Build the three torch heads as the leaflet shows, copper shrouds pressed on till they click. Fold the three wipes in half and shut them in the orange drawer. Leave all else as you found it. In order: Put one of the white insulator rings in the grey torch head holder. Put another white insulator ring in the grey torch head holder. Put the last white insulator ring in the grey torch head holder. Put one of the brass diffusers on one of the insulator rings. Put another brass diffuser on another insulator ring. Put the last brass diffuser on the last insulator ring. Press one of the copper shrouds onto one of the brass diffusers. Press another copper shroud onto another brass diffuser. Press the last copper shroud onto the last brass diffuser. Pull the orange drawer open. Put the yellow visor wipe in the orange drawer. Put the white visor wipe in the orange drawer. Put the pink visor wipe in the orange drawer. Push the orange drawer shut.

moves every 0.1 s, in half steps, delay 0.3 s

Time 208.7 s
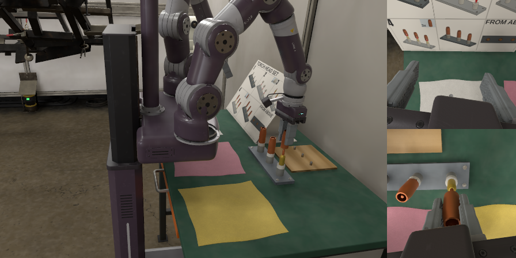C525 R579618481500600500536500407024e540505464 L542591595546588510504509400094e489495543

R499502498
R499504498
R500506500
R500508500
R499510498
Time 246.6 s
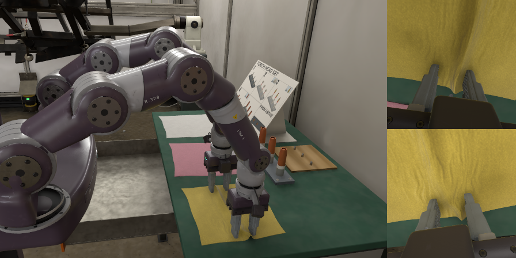C525 R536651410501600500597500525038e494541393 L523652457500600500403500475038e481539458

hold
R496504498500500500493 L497502500500500500493
L497504500
R496504498501500502492 L497504500500500500493
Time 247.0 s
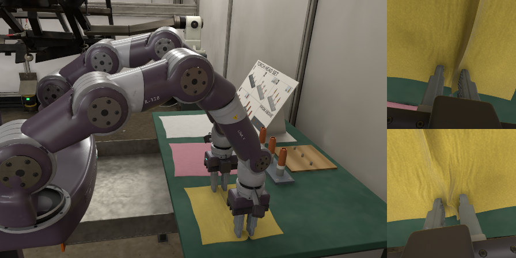C525 R537651410500600500597500525024e494541393 L523652457500600500403500475024e481539458

hold
R497506500498500501495 L500504500500500500494
R497506500498500501495 L500504500500500500494
hold
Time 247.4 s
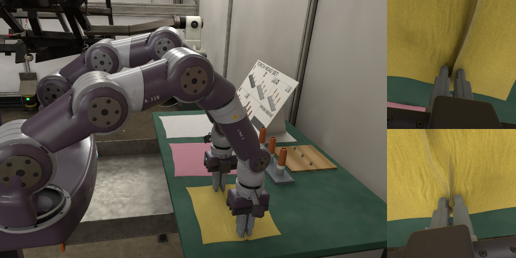C525 R537651410501600500597499525010e494541393 L523652457500600500403500475011e481539458

R496504498
hold
R496506498
L501502502
